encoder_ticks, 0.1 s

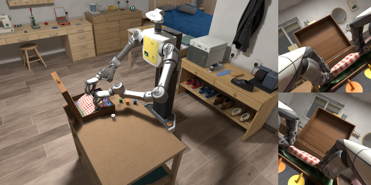R joints 33 24 -48 95 -13 -48 67, 732 -49 96, 49 21 -85, 85 12 52, 0, tips 17 39 134, 25 51 135, 3 52 135, -11 50 131. L joints 44 43 -69 97 -15 -46 95, 732 100 96, 49 -21 -85, -85 11 -51, 0, tips 17 -40 133, 25 -52 135, 6 -50 135, -11 -51 132. Torso joints 726. Base. Camera 1090 1250 1054, -46 -67 -59, -83 55 2
2421,2326,1500,3125,1899,1498,2811,0,17,39,134,25,51,135,3,52,135,-11,50,131,2554,2532,1260,3151,1878,1522,3128,0,17,-40,133,25,-52,135,6,-50,135,-11,-51,132,726,0,0,2048

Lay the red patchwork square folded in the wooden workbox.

2430,2333,1497,3127,1918,1494,2802,0,16,40,132,25,61,136,7,65,135,-11,66,133,2565,2535,1255,3154,1897,1516,3119,7,15,-32,133,26,-67,137,6,-66,136,-12,-73,134,726,0,0,2048
